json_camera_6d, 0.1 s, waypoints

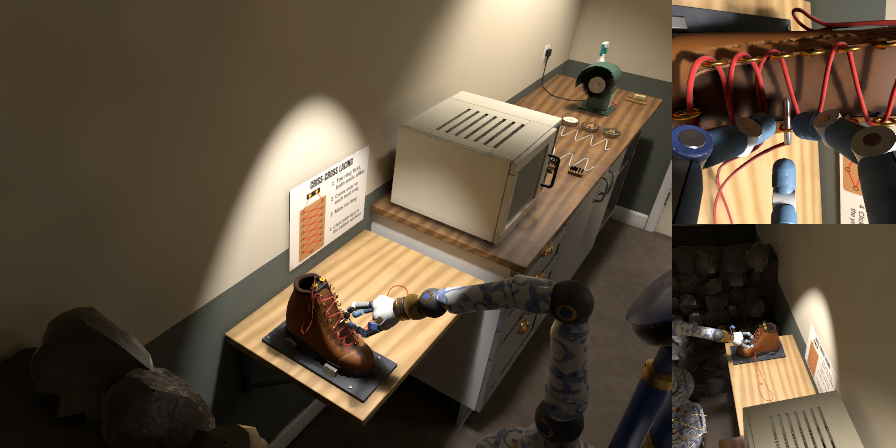R 43 258 1614, -79 25 55, -6 -94 33, 25, tips 0 -15 147, 13 8 147, -26 15 147. Base. Camera 2038, 5 -84 -54
{"arm": {"position": [0.043, 0.258, 1.614], "rotation": [-0.604, -0.224, -0.765, -0.065, -0.943, 0.327], "gripper": 0.025, "thumb": [0.000, -0.015, 0.147], "index": [0.013, 0.008, 0.147], "middle": [-0.026, 0.015, 0.147]}, "base": [0.000, 0.000, 0.000]}

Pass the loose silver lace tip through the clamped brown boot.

{"arm": {"position": [0.041, 0.258, 1.614], "rotation": [-0.639, -0.202, -0.742, -0.051, -0.951, 0.303], "gripper": 0.024, "thumb": [0.000, -0.016, 0.147], "index": [0.014, 0.008, 0.147], "middle": [-0.026, 0.015, 0.146]}, "base": [0.000, 0.000, 0.000]}
